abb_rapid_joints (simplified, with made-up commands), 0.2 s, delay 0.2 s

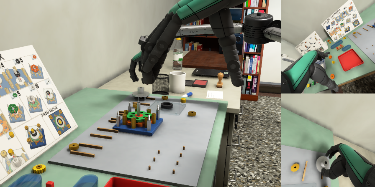R joints 125 61 -115 69 -102 57 -138, 673 -500 96, -2 1 -100, 87 -48 -2, 43, tips 15 16 124, 23 74 125, 6 74 125, -10 40 65, -21 39 59. L joints 116 82 -53 126 93 -100 43, 423 292 307, 0 0 -100, -100 0 0, 96, tips 15 12 123, 21 -106 124, 4 -106 125, -13 -107 122, -28 -104 102. Torso joints 130. Base. Camera 401 732 408, 21 -94 -28, -98 -22 1
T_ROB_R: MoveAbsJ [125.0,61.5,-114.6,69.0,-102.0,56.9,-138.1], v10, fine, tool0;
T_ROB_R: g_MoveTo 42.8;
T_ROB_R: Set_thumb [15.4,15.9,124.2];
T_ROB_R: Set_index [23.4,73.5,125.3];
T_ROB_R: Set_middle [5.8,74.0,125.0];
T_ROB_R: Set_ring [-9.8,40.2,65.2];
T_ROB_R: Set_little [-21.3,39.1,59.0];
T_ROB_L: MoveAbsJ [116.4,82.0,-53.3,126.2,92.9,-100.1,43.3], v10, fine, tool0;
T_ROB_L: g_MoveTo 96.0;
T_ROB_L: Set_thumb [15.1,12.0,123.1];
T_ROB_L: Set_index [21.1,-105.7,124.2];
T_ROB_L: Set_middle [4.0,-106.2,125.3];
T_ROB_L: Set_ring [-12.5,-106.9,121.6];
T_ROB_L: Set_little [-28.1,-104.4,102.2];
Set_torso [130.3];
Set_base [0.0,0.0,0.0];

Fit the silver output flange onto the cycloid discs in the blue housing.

T_ROB_R: MoveAbsJ [122.9,62.1,-114.5,66.9,-102.1,53.9,-139.6], v50, fine, tool0;
T_ROB_R: g_MoveTo 44.0;
T_ROB_R: Set_thumb [14.5,17.2,124.1];
T_ROB_R: Set_index [23.4,76.1,125.2];
T_ROB_R: Set_middle [5.9,76.4,124.9];
T_ROB_R: Set_ring [-10.0,40.2,66.1];
T_ROB_R: Set_little [-21.5,38.6,59.4];
Set_base [0.0,-0.1,0.0];
